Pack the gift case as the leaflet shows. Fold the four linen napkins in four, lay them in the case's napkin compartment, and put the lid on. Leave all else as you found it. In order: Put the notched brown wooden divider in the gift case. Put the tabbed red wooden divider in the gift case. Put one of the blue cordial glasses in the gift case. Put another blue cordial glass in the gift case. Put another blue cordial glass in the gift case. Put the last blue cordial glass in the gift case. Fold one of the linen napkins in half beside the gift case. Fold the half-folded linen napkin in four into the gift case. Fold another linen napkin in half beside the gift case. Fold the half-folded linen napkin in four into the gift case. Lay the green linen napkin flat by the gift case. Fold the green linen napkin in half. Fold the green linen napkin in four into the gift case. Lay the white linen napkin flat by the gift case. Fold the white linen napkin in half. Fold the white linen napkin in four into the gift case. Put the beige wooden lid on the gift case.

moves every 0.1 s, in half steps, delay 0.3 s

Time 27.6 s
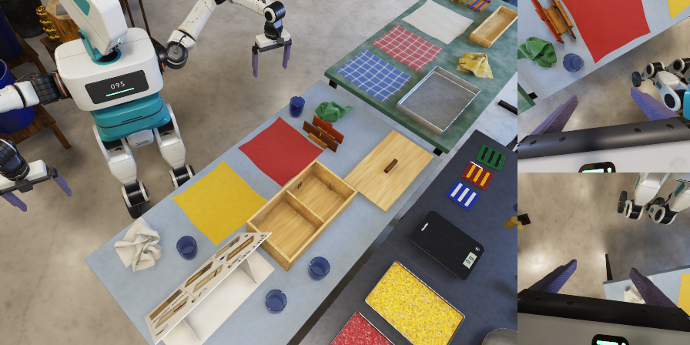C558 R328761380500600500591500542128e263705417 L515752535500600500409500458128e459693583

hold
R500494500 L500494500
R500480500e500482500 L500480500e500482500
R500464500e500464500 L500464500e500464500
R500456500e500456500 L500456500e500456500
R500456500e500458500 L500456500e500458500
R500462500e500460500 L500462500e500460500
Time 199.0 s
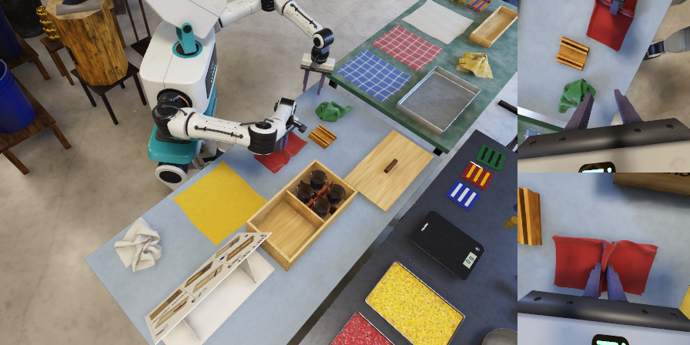C558 R529806471501600500429500430007e504707407 L562770524500600500403500524052e512696580

R500506500
hold
hold
hold
hold
R500508500
hold
R500506500
hold
hold
hold
R500508500
hold
R500506500
hold
hold
hold
hold
R500508500
hold
R500506500
hold
hold
hold
hold
R500508500
hold
R500506500
hold
hold
hold
hold
R500508500
hold
R500506500
hold
hold
hold
hold
R500508500
hold
R500506500
hold
hold
hold
hold
R500508500
hold
R500506500
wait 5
R500506500500500500497
hold
hold
hold
hold
R498506500500500502497
hold
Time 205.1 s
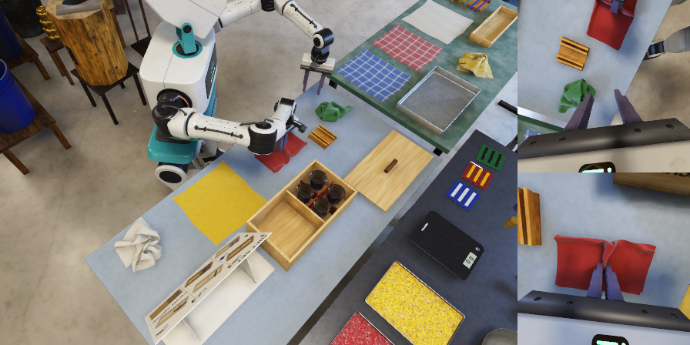C558 R529806471501600500429500430003e504707408 L562770524500600500403500524052e512696580

R500506500500500500500
hold
hold
R500494500
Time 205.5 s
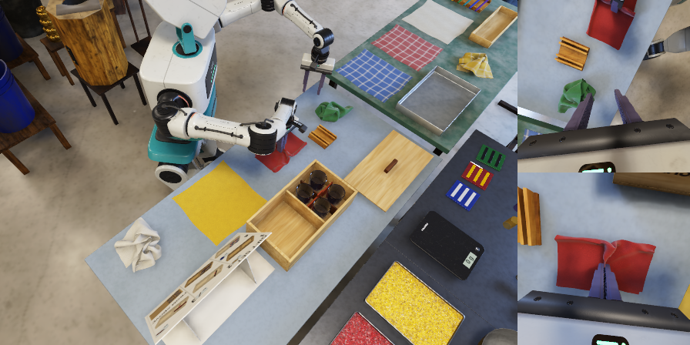C558 R529806471500600500429500430003e504707408 L562770524500600500403500524052e512696580

R498486500
R498476500
R500466500
R500458500
R498456498
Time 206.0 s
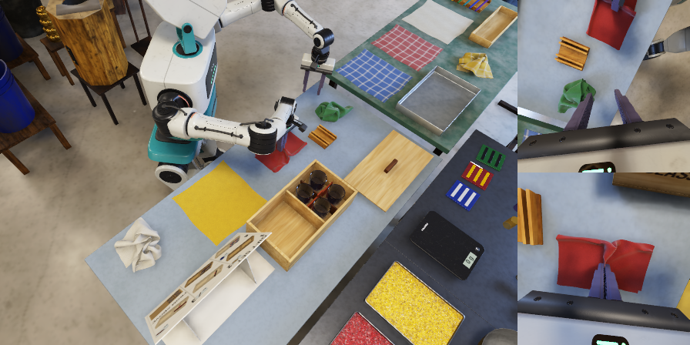C558 R529803471500600500429500430003e503705407 L562770524500600500403499524052e512696580

R498454500
R500454500
R500454498
R499454494500498502500
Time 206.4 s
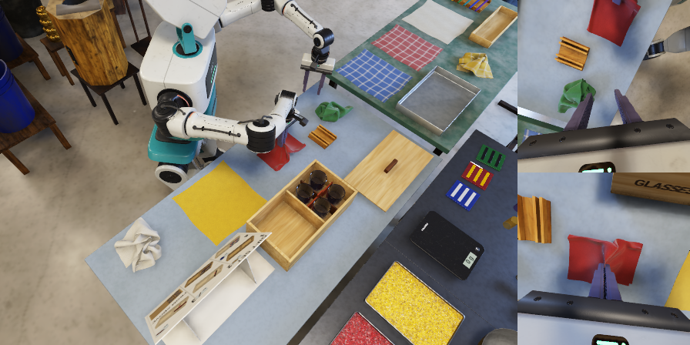C558 R528794471500600500429500430003e502700405 L562770524500600500403500524052e512696580

R499456492500494500500
R497456492500492500500
R497456490500490500500
R499456488500488502500
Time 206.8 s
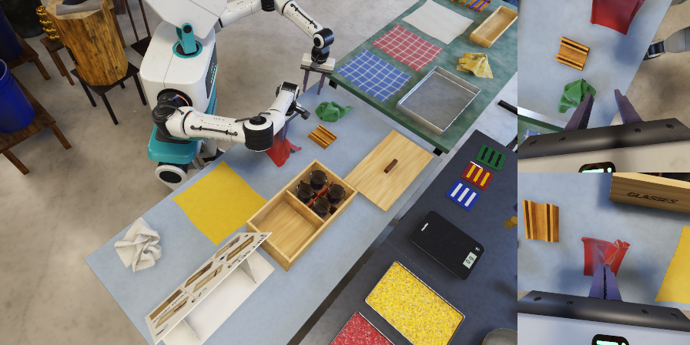C558 R528784470500600500430500428003e500695403 L562770524500600500403500524052e512696580

R499456486498488500500
R498456484498488500500
R498458484500488500500
R498458482500488500500
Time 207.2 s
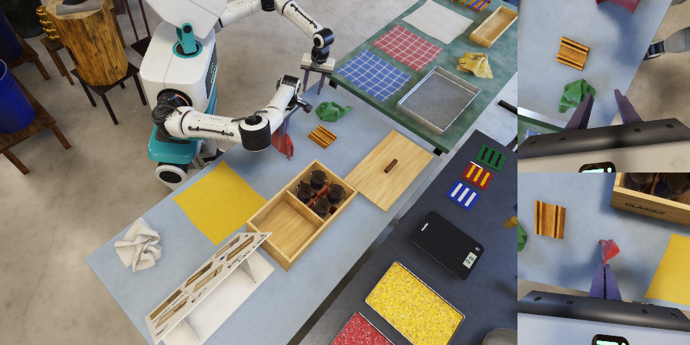C558 R528774467500600500436500423003e498691400 L562770524500600500403499524052e512696580

R498456482500486502500
R498456484500486502500
R499462486500490500500
R499468488498490500500
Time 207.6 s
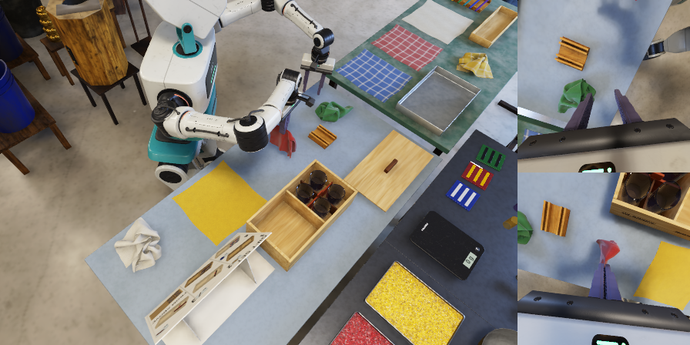C558 R527764463500600500444500417003e495688396 L562770524500600500403500524052e512696580

R499476490500492500500e492484497
R499484494500496500500
R500492496500498500500
hold
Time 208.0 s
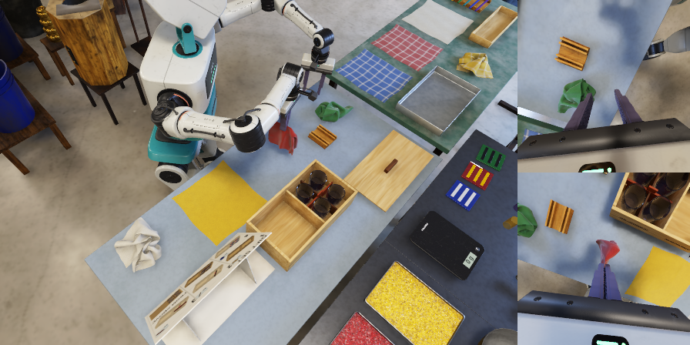C558 R527757461500600500451500413003e492685394 L562770524500600500403500524052e512696580

hold
hold
hold
hold
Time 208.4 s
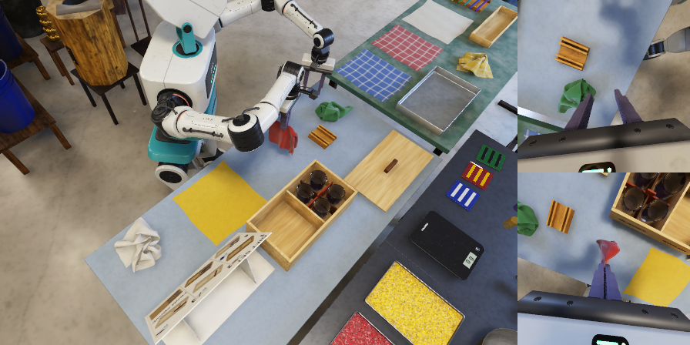C558 R527756460500600500451500413003e492684394 L562770524500600500403500524052e512696580

hold
hold
hold
hold
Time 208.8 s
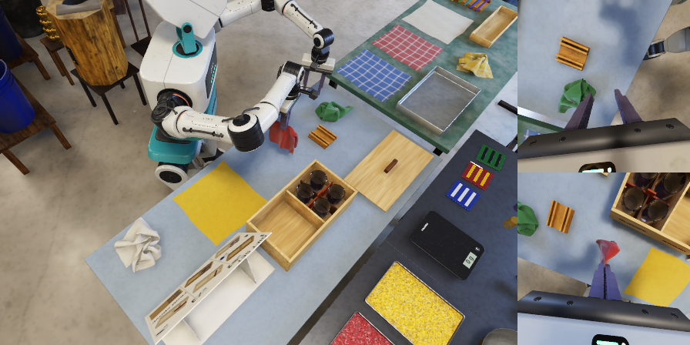C558 R527756460500600500451500413003e492684394 L562770524500600500403500524052e512696580

R497496492500494500500
R496494482500488500500
R495492474500484500500
R493490467500482500500
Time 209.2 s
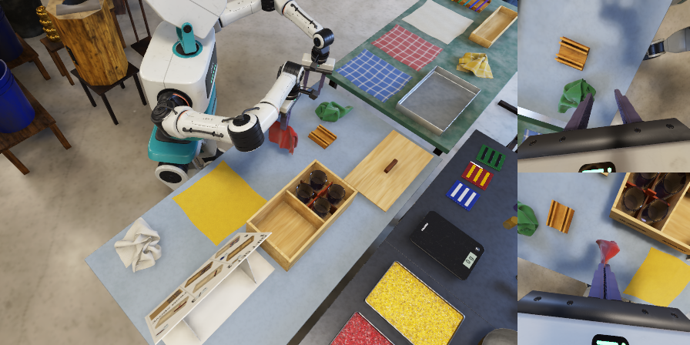C558 R527756460500600500453500412003e491684394 L562770524500600500403500524052e512696580

R490488461500478500500
R490488459500474500500
R489488457498474500500
R489488457498474500500
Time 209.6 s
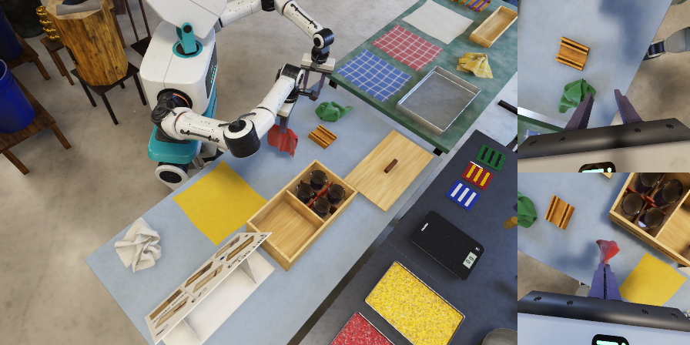C558 R525754453500600500466500406003e488685387 L562770524500600500403500524052e512696580

R489488457500474502500
R489488457500474502500
R489488457500474500500
R489488457498476500500
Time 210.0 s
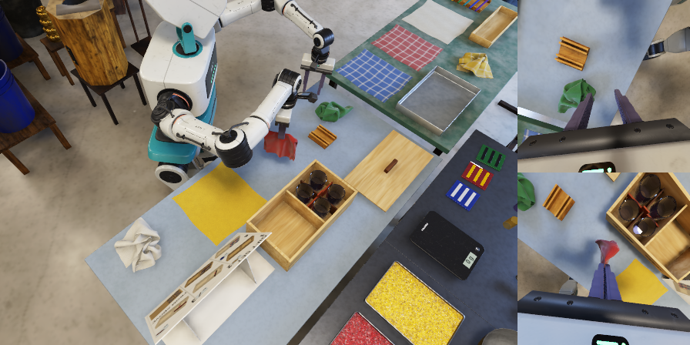C558 R523751443500600500485500401003e482686380 L562770524500600500403500524052e512696580

R489488455498476500500
R489488455500474500500
R491490453500474500500
R493492450498474500500
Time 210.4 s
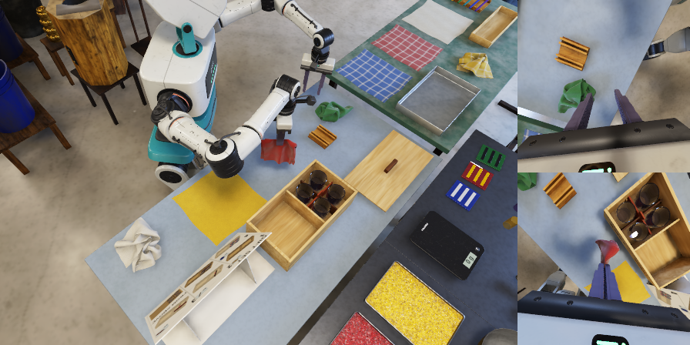C558 R521749434500600500504500400003e476688374 L562770524500600500403500524052e512696580

R495494448498474500500
R494496444500474502500
R496498440500474500500e461512474
R496500438500474500500e461512476
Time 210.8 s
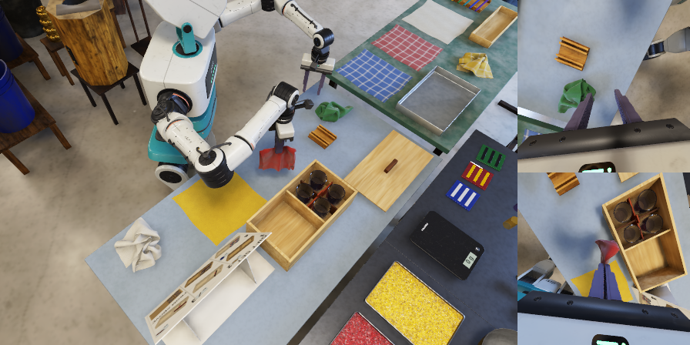C558 R519747423500600499524499403003e470691368 L562770524500600500403500524052e512696580

R496498438498474500500e466514479
R497500436498474500500e468516481
R497500436500474500500e470516483
R498500438500474500500e470512485 L500500500
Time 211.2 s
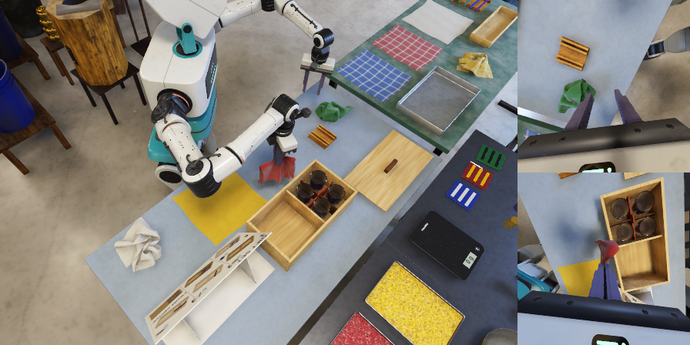C558 R518746409500600500542500409003e462694363 L562770524500600500403500524052e512697580

R496502440498474500500
R496506442498474500500
R499514448500476500500
R498524458500478500500
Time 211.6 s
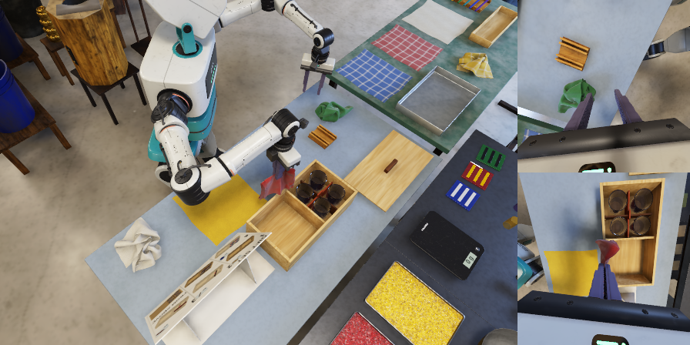C558 R518746396500600500559500420003e455698359 L562770524500600500403500524052e512696580

R499536470498486500500
R500546480
R501558490
R500564496
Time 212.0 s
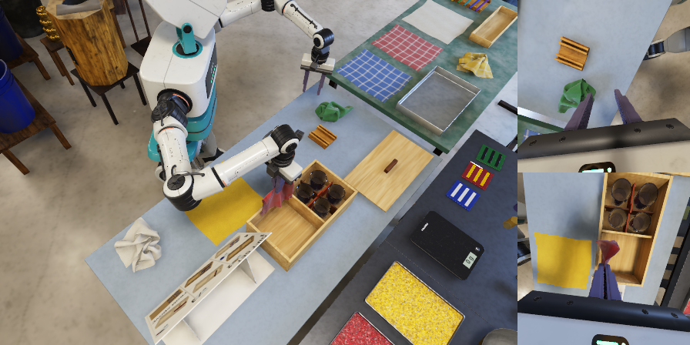C558 R517752386500600500571500429003e451701357 L562770524500600500403500524052e512696580

R500562498
R500554500
R500540500
R500528500
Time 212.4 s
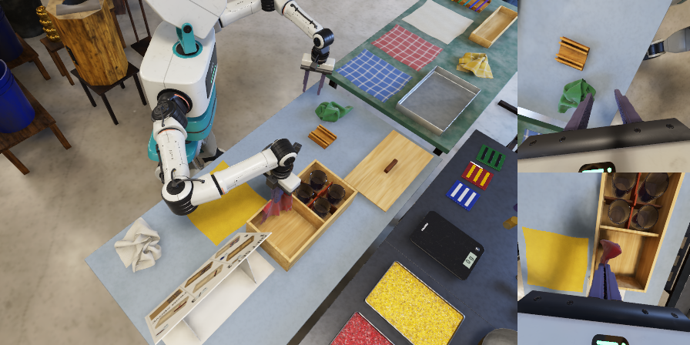C558 R517765385500600499571500430003e449705356 L562770524500600500403500524052e512696580

R500514502
hold
hold
hold
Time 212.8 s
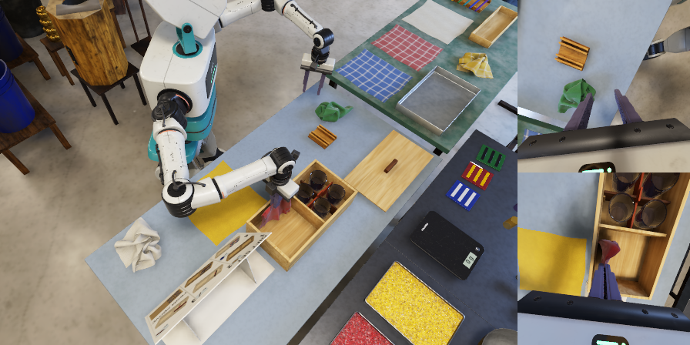C558 R517771385500600499571500429003e448707356 L562770524500600500403500524052e512696580

hold
hold
hold
hold
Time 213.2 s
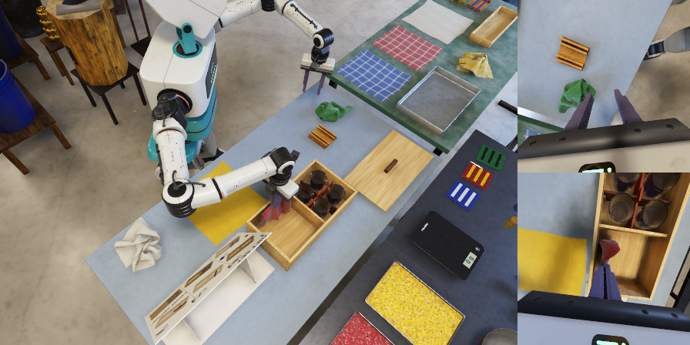C558 R517771385500600499571500429003e448707356 L562770524500600500403500524052e512696580

hold
hold
hold
hold
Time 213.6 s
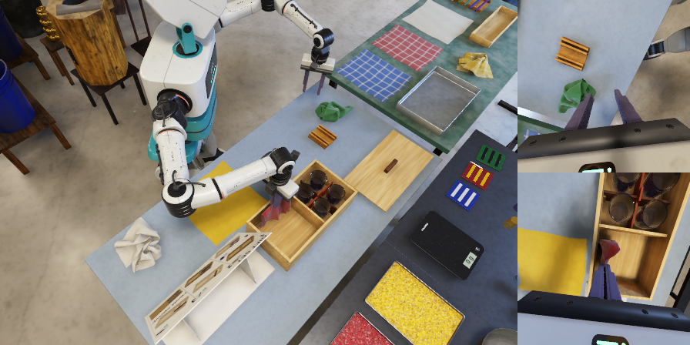C558 R517771385500600499571500429003e448707356 L562770524500600500403500524052e512696580

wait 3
R502504498502500502500
R503510494504500502500
R505516491506500503500
R507518489506502503500
R511520489502502504500
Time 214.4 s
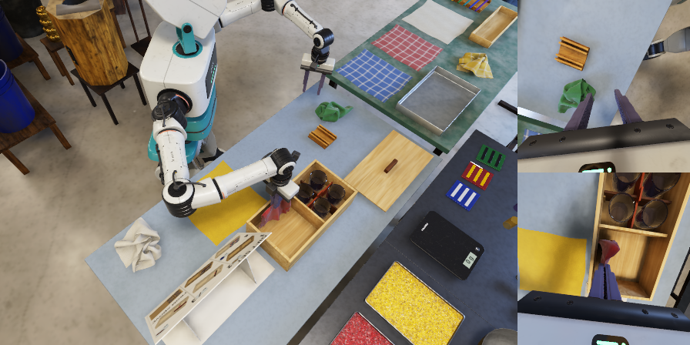C558 R518772384499600501571501429003e449707356 L562770524500600500403500524052e512696580

R513522489500500502500
R515522486
R513522487
R513522487
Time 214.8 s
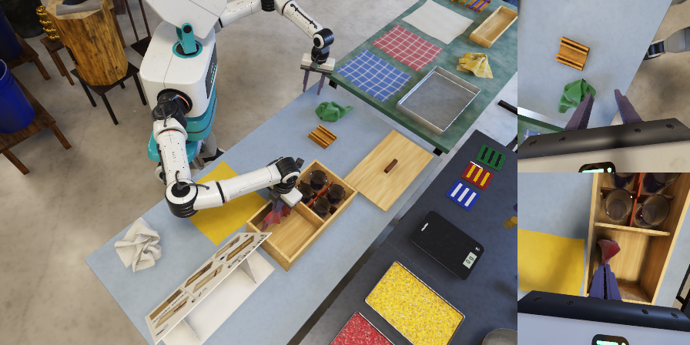C558 R520777382496600504570505429003e451708356 L562770524500600500403500524052e512696580

R515522486e508494503
R515524486e515496505
R515522486502500500500
R513524487
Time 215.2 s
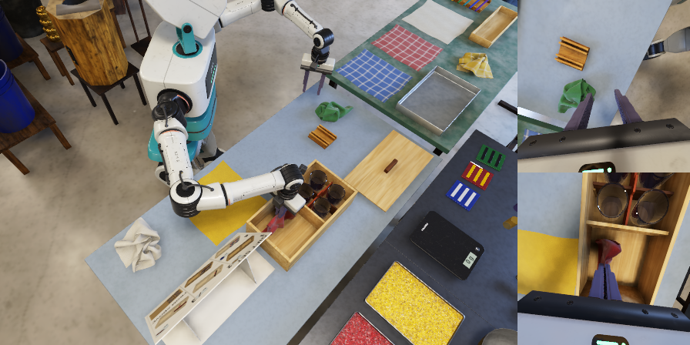C558 R523782379496600504570505429003e453708357 L562770524500600500403500524052e512696580

R513522487
R513522487
R515522486
R515522486
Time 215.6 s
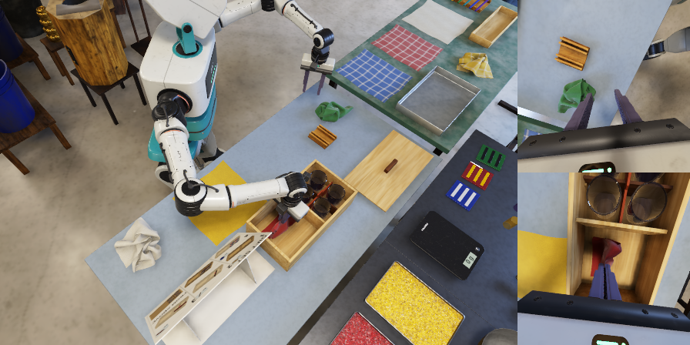C558 R526787376496600505570506429003e456709358 L562770524500600500403500524052e512696580

R513520487500500500500
R509512491
R504504498
hold
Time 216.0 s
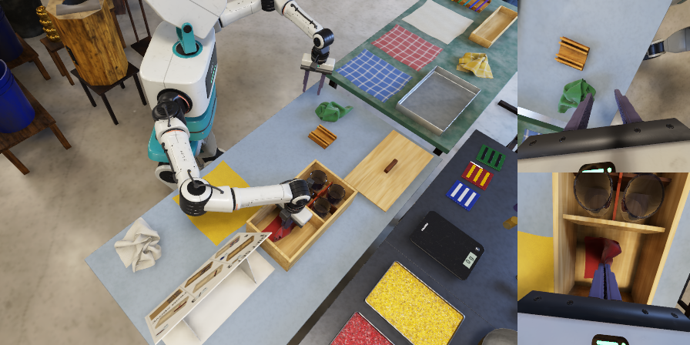C558 R529791373496600505570506429003e459710359 L562770524500600500403500524052e512696580

hold
R500500498
R505508493500500502500
R511516489500498502500
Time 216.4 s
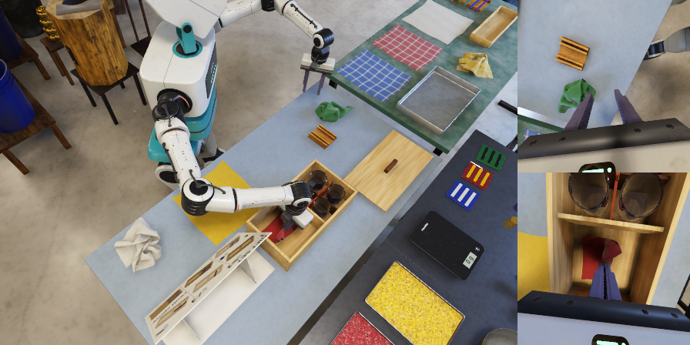C558 R529792373496600505570506429003e459711359 L562770524500600500403500524052e512696580

R515520486500498502500
R514520484
R516520484502500502500
R517520486
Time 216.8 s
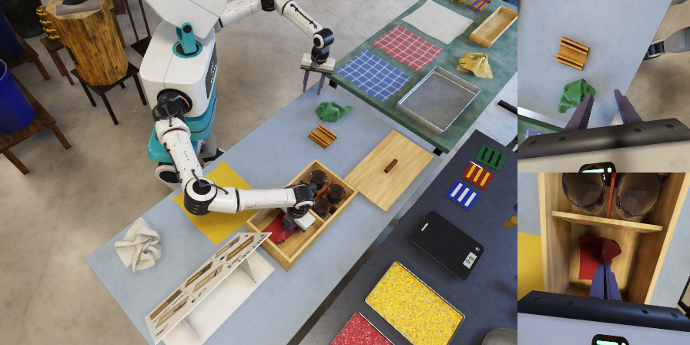C558 R531795371494600505571508430003e462712360 L562770524500600500403500524052e512696580

R516520484
R516518484
R516514484
R515510486
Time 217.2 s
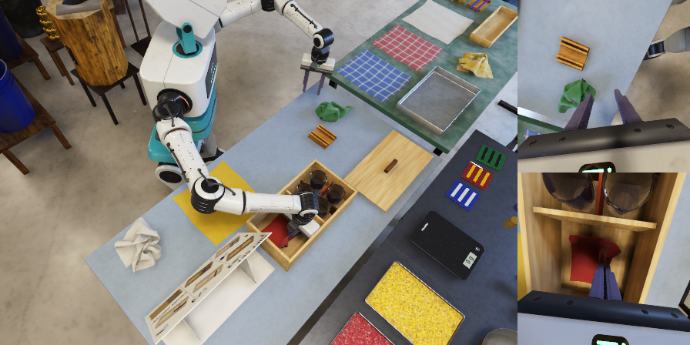C558 R535799368493600506570509430003e466714362 L562770524500600500403500524052e512696580

R511506489
R507504493
R504502496
hold
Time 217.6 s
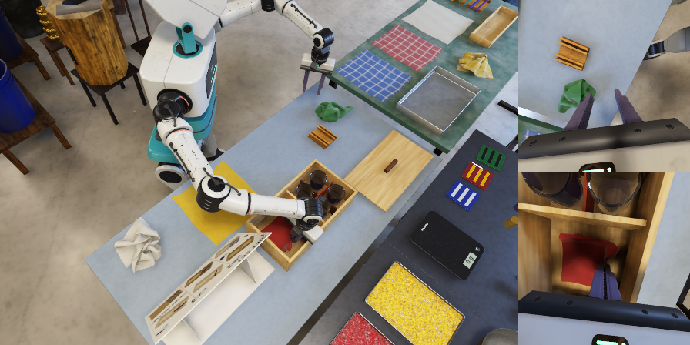C558 R538801365494600506570509430003e470715364 L562770524500600500403500524052e512696580

hold
hold
hold
hold
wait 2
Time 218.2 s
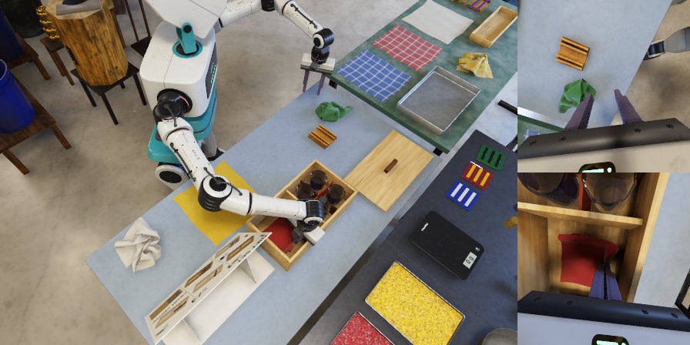C558 R538802364494600506570509430003e470715364 L562770524500600500403500524052e512696580

hold
R502500500500500500519
hold
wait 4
R502494498498500498500
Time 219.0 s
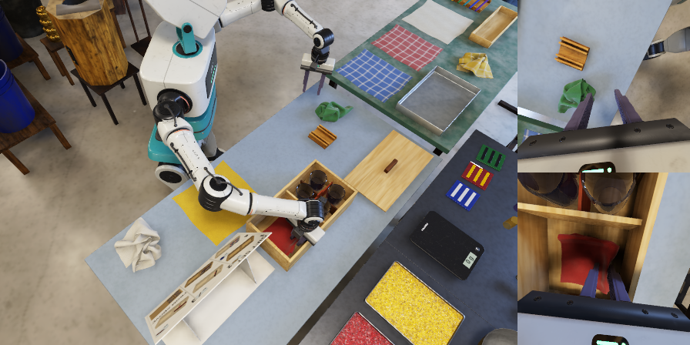C558 R539802364494600506570509430022e470715365 L562770524500600500403500524052e512696580

R504486496496500496500
R505478493495500494500
R505474493493500493500
R506468495
R504464498498500498500
R502464500
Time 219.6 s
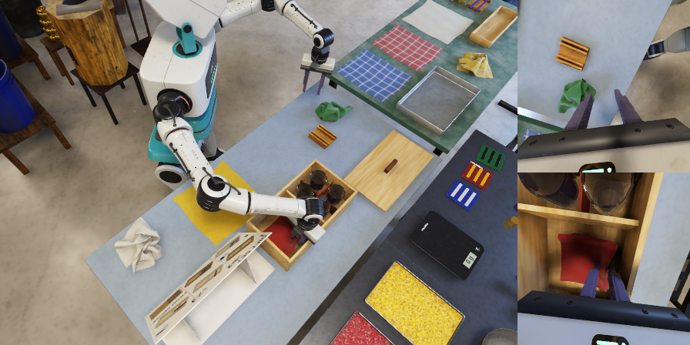C558 R539798363497600503571504429022e468713363 L562770524500600500403500524052e512696580

R498462502
R498462500500500498500
R500462500
R500462500498500500500
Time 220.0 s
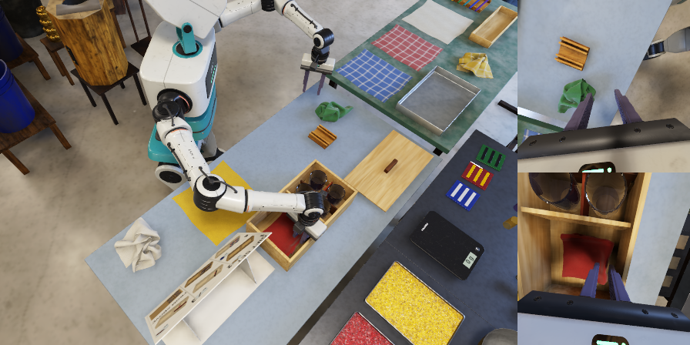C558 R540791363499600501571502429022e467711362 L562770524500600500403499524052e512696580

R500462500
R498462502
R500462500e500480502
R500466500
